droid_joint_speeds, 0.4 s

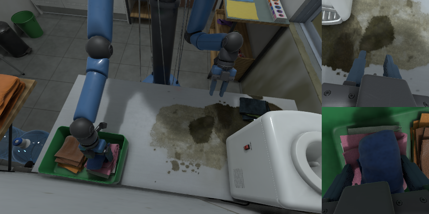R joints -3 46 37 2 -66 2, 737 -177 817, 28 5 -96, 1 -100 -5, 92. L joints 29 -15 142 15 -98 -23, 390 320 951, 53 0 -85, 0 -100 0, 36. Torso joints 673. Base. Camera 806 102 1540, -45 -5 -89, -15 99 2

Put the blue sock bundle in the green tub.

[-0.01, 0.01, -0.01, 0.00, 0.00, 0.01, 0.02, 0.00, 0.00, 0.00, 0.00, 0.00, 0.00, 0.61, 0.000, 0.000, 0.000, 0.000]
